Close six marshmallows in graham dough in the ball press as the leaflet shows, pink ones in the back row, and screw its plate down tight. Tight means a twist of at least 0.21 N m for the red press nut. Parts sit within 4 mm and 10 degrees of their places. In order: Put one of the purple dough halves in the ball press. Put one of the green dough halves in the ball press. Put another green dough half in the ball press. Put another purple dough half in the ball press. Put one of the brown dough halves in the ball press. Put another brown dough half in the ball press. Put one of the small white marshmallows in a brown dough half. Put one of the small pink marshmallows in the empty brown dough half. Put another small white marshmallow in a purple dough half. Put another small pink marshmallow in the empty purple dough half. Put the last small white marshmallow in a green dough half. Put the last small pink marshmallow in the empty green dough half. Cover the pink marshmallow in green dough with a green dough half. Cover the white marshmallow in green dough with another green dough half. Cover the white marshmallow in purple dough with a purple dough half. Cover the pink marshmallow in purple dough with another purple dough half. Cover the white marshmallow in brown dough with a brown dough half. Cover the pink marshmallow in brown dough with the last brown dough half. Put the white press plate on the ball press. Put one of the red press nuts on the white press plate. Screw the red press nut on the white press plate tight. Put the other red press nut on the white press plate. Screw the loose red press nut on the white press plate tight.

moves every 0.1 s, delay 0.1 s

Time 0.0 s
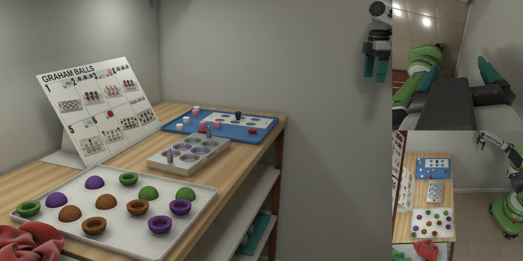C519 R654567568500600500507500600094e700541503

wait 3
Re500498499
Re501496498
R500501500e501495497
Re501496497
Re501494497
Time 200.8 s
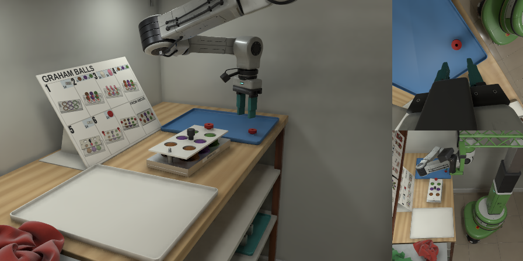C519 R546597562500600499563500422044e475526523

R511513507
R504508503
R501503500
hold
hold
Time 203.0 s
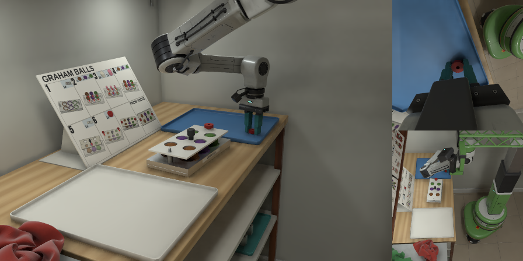C519 R551613565500600500574500433028e481537524

R488477487500499500500
R479475478500495500500e479482475
R474477471500480500500e480489461
R473481470500464500500e485500449
R475484472499456500500e491507445
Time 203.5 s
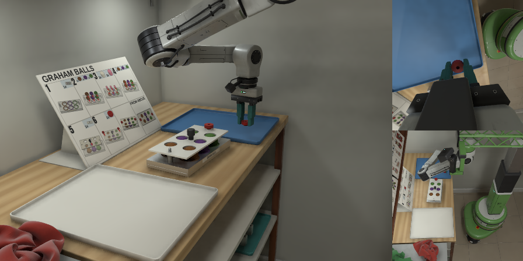C519 R542602555500600500586500449028e473531513

R476486474499454500500e497509445
R477489475499454500500e502510446
R478490475500454500500e506510446
R479491476500454500500
R479492477500455500500
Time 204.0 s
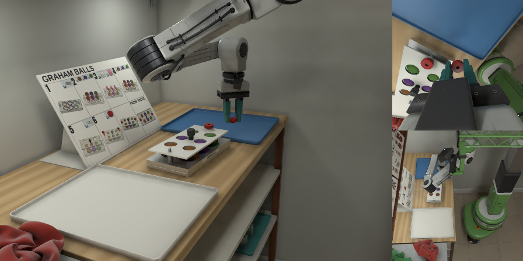C519 R529595542501600500595499530028e472535484

R479493478499455501500
R480493478499454501500
R480493478500454500500e514498460
R480493478500455500500e511492462
R480494477500455500500e515493463
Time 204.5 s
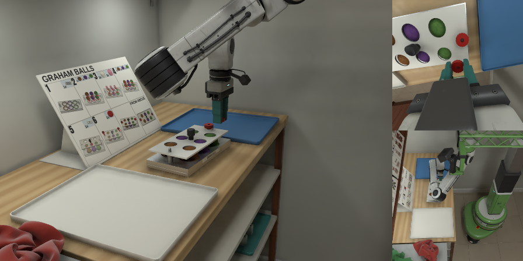C519 R518591530500600500541500591028e480540458

R480495477500454500500e515492463
R479495477500454500500e520496464
R478495477499455500500e520495466
R478496476499455500500e520493468
R477497475500454500500e527497468
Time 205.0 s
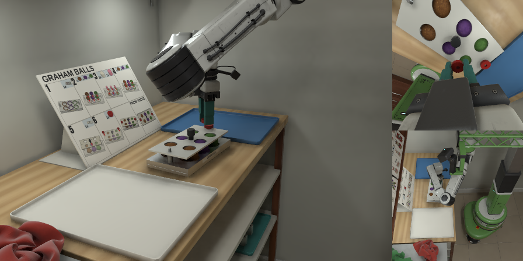C519 R506588518500600500459500591028e489536439

R476497474500454500500e534505469
R475498472500455501500e537508474
R472500470500457501500e537507477
R470502468500462500500e535505479
R469508466500476500500e528498481
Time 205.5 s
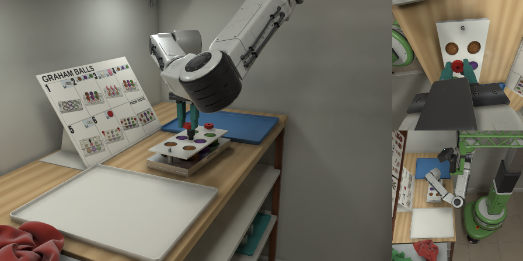C519 R492588503500600500405500532028e506538423

R471514468e520492483
R480518477
R490518488
R497513496
R499505500
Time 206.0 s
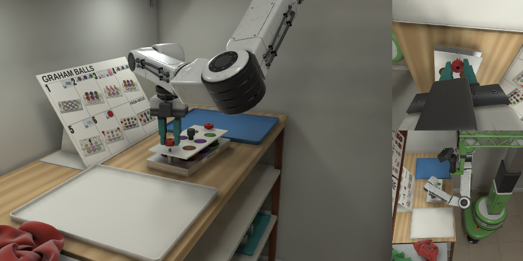C519 R482596491500600500402500519028e516537416

R500501501
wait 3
R500500500
R500501500
R500502500
R500504500
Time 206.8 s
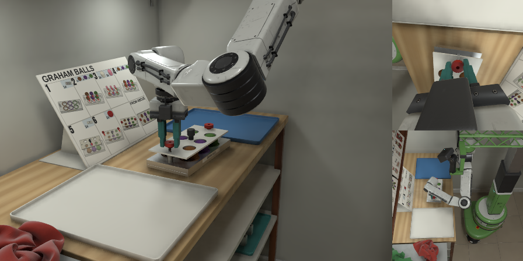C519 R481597492500600500402500519028e517537416

R500504499
R500505500
R501504500
hold
hold
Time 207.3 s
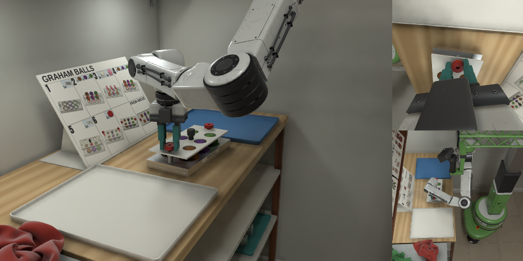C519 R481599491500600500402500519028e517538417

R501501500500524499500
R501501500499549499500
R501501500499560500500e472464494
R501501500500561500500
R501501500500562499500
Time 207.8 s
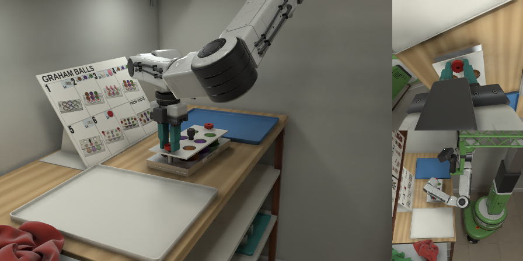C519 R481599491500600500427500568028e510529415

R501501500500562500500e474465503
R501501500500561500500
R501501500499560500500
R501501500499559500500
R501500500500557500500e486480506
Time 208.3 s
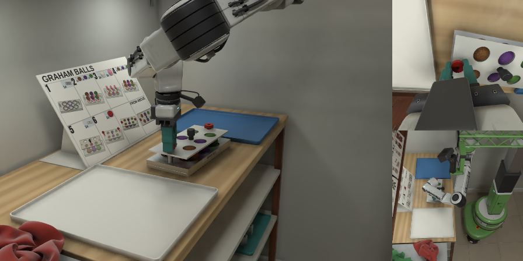C519 R481599491500600500528500596028e498511415

R501500500500556500500e491488505
R501500500499555500500e497497501
R501500500499555500500e501504500
R501500501500555500500e499501502
R501500501500556500500e499500501
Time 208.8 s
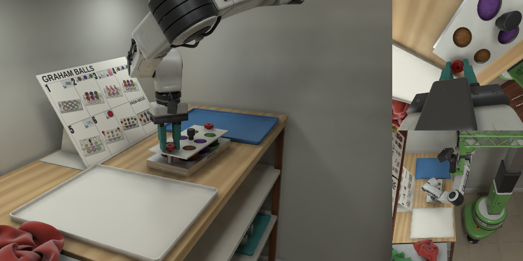C519 R481599491500600500597500526028e494506417

R501500501500556500500e501503500
R501500500500555500500e501503501
R501500500500555500500e498498502
R501500501500555500500e499500501
R501500501500555500500e502504499
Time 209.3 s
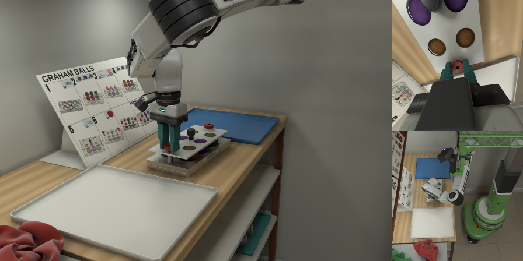C519 R481599491500600500573500432028e494505417

R501500501500556500500e500500499
R501500500500556500500e499499501
R501500500500555500500e500500500
R501500500500555500500e500501501
R501500500500555500500e500501501
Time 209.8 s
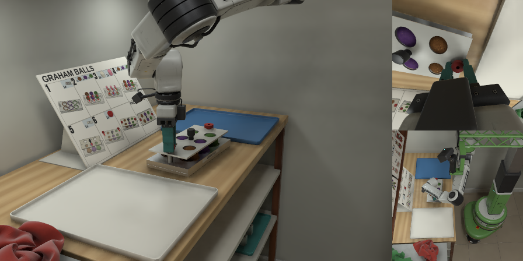C519 R481599491500600500481500402028e494506417

R501501500500546500515e499498500
R501501500501526499510e501501500
R501501500501499499500
R501500500500468500500e516522493
R500499500500447500500
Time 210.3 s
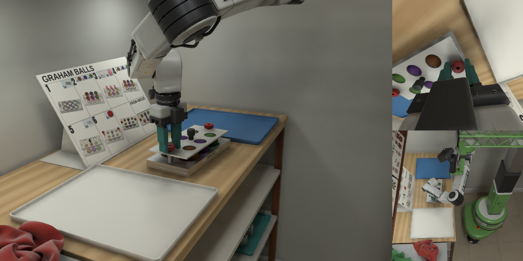C519 R481600491501600501430501429039e494506417

R500500500500440500500
R500500500500439500500
R500500500500439500500
R500500500500440500500e525535501
R500500500499440500500
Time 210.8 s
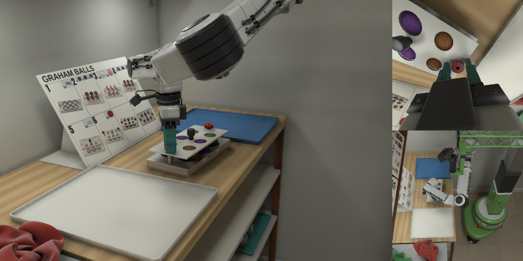C519 R481599491500600501527501404038e507523414

R500500500499439500500
R500500500500439500500e526536510
R500500500500440500500
R500500500499440500500
R500500500499440500500e526537521
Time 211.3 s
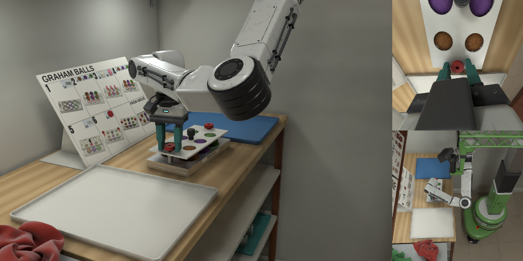C519 R481599491500600501598500481038e520542418

R500500500500439500500
R500500501500439500500
R501500501499440500500
R501500500499440500500e524533534
R500500500500440500500
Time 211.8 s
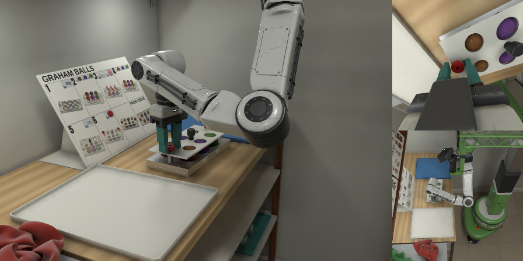C519 R481599491500600500560500580038e534560430

R500499500500440500500e512517522
R500499500499440500500e501504506
R500500499499439500500e498499499
R500500500500439500500e499499499
R500500500500440500500e499499499
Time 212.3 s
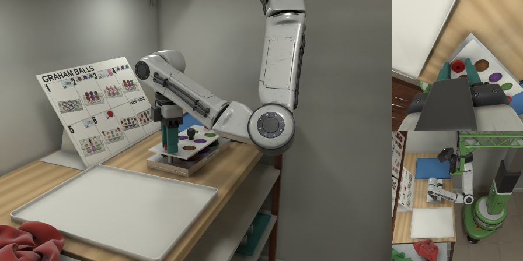C519 R481599491500600499455501589038e540568440

R500500500500440500500e500500499
R500500501500450500462e500500499
R500499500500471500500e498498497
R500499500500489500500
hold
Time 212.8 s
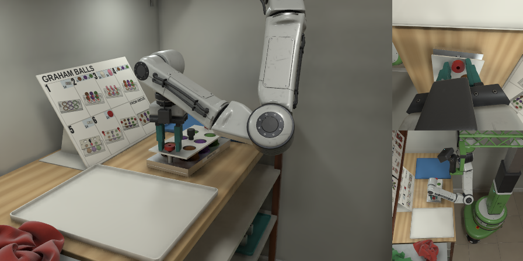C519 R481599491501600500402501520038e540568439

hold
hold
R501500500
hold
hold
R501500500500525500500e490486481
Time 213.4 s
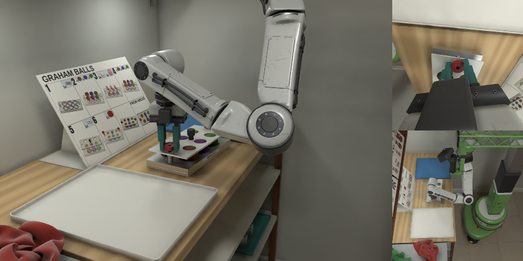C519 R481599491501600500402501518029e539568439

R501500500500550500500
R501500500500560500500
R501500500500561500500
R501500500500562500500
R501500500499562500500
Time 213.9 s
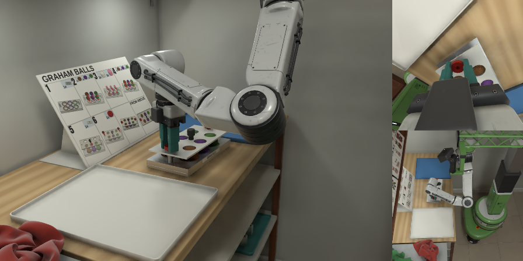C519 R481599491500600500452500588029e530556426

R501500500499562500500
R501500500500561500500
R501500500500561500500
R501500500499561500500
R501500500499561500500
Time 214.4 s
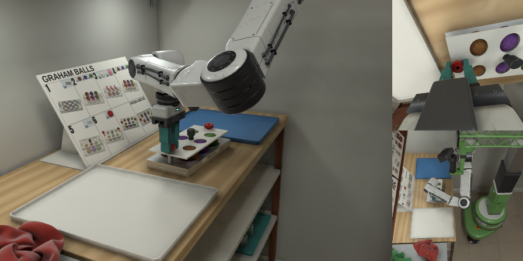C519 R481599491499600500558500581029e516536416

R501500500499561500500
R501500500499561500500
R501500500499561500500
R501500500500560500500
R501500500500560500500
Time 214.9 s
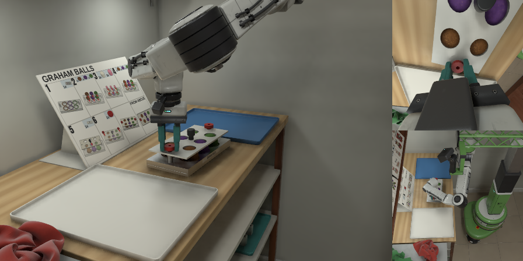C519 R481599491499600500599501484029e502518414

R501500500500558500500
R501500500500557500500e488483505
R501500500500556500500e495494503
R501500500500555500500e498499502
R501500500500555500500e501501499
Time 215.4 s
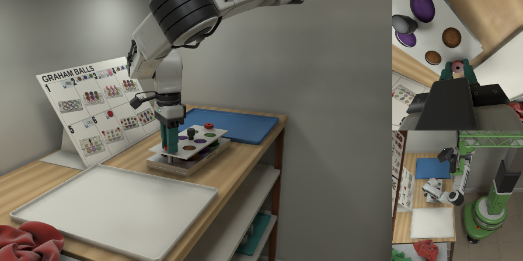C519 R481600491500600501535501406029e494506417

R501500500500555500500e502503499
R501500500500555500500e498498501
R501500500500555500500e499499500
R501500500500549500514e500502501
R501500500500530500509
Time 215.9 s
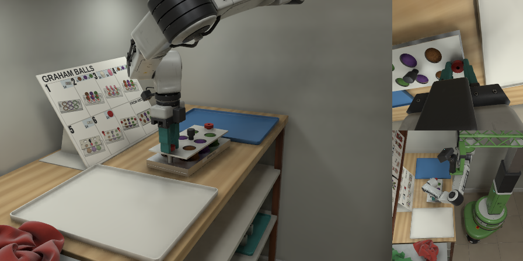C519 R481600491501600500440501420029e494505417

R501500500500505500500
R501500500500474500500e512517495
R500499501500450500500
R500500500500440500500
R500500500500439500500
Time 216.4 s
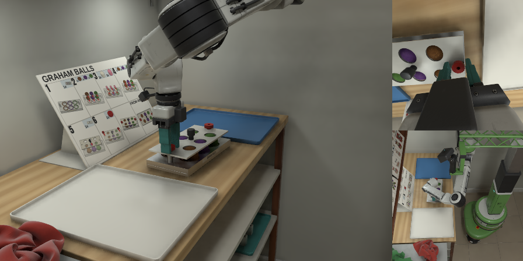C519 R481599491501600501468501405038e498512416

R500500500500440500500e525534498
R500500500499440500500
R500500500499439500500
R500500500500439501500e526536506
R500500500500440501500
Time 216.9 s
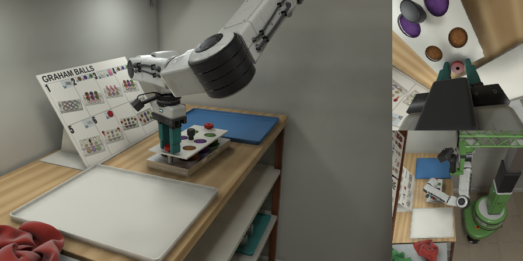C519 R481600491500600501571501429038e511529414

R500500500499440500500
R500500500499439500500e526537517
R500500500500439500500
R500499500500440500500
R500500500500440500500
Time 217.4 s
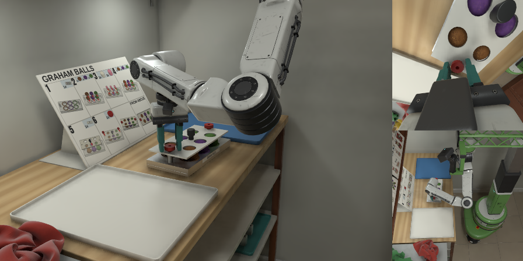C519 R481600491499600500595501532038e526548421

R500500500499440500500e525536530
R500500500499440500500
R500500500500439500500
R500500500500439500500e516521527
R501500500500440500500e505508513
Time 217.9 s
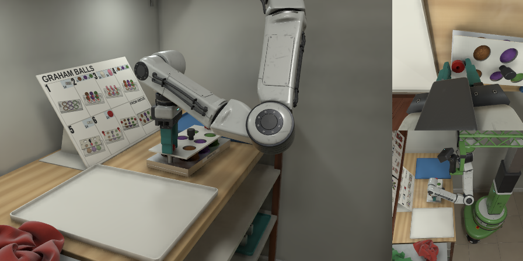C519 R481600491500600500513500599038e539566437

R500500500499440500500e499501502
R500499500500440500500e498499499
R500500501500440500500e499499499
R500500500500439500500e500500499
R500500500500446500462e500500499
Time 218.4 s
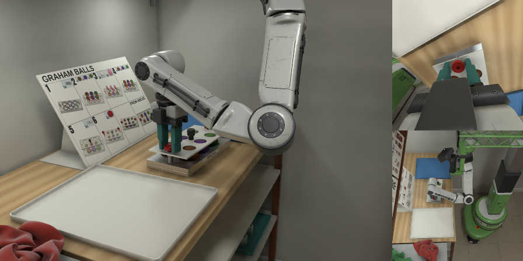C519 R481600491500600499417501556038e540568440

R500499500500467500500e499498497
R500499500500487500500e498497496
hold
R501500500500499500500
R501500500
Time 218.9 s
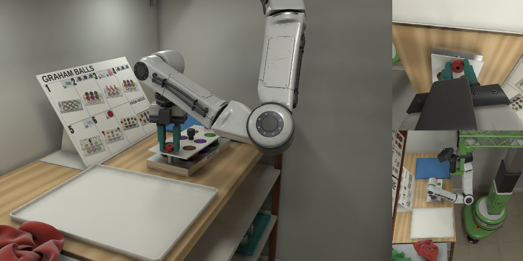C519 R481600491501600500402501518029e540568439

hold
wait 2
R501500500500525500500
R501500500500550500500
R501500500500561500500
R501500500500562500500
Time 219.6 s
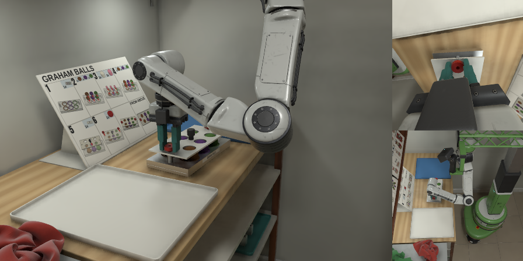C519 R481600491500600500413500549029e536563433

R501500500500562500500
R501500500500562500500
R501500500499562500500
R501500500499561500500
R501500500500561500500
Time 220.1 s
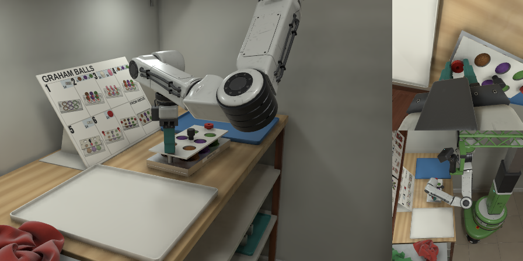C519 R481600491499600500506500600029e522545419

R501500500499561500500
R501500500499561500500
R501500500499561500500
R501500500499561500500
R501500500500561500500
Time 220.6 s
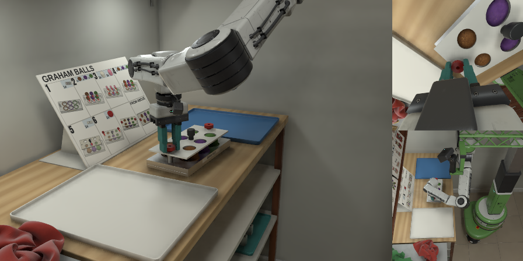C519 R481600491499600500592501539029e508525414

R501500500500561500500
R501500500499560500500
R501500500499558500500
R501500500500556500500e485480507
R501500500500556500500e495493502
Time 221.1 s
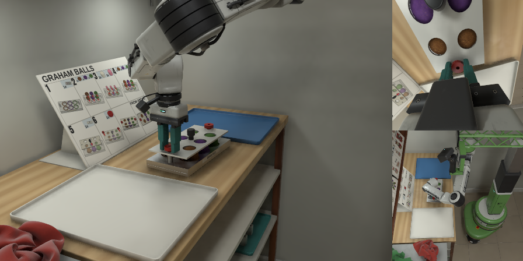C519 R481600491499600500576501435029e495508417

R501500500500556500500e498497501
R501500500500555500500e500501501
R501500500500555500500e503504499
R501500500500555500500e501501499
R501500500500555500500e500501501
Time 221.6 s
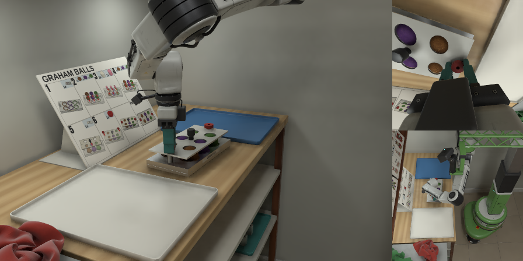C519 R481600491500600501485501401029e494506417

R501500500500549500515e497497502
R501500500500530500509e498499502
R501500500500505500500e504507499
R501500500500474500500e515520493
R500500501500450500500
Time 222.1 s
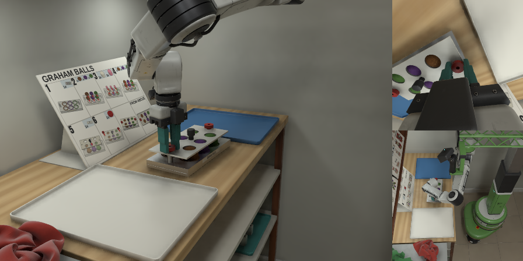C519 R481600491500600501429501430032e494506417

R499500500500440500500
R499499500500439500500
R500499500499439500500
R501500500499439500500e525536501
R500500500500440500500
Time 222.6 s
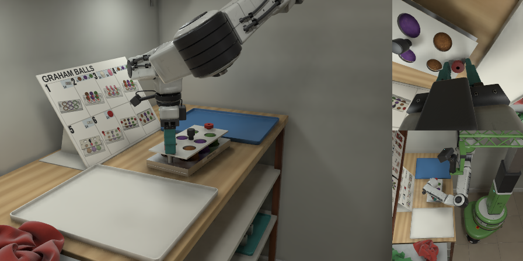C519 R481600491500600501523501403038e505522414

R500500500500440500500
R500500500500439500500
R500500500499439500500e526538512
R500500500499440500500
R500500500499440500500
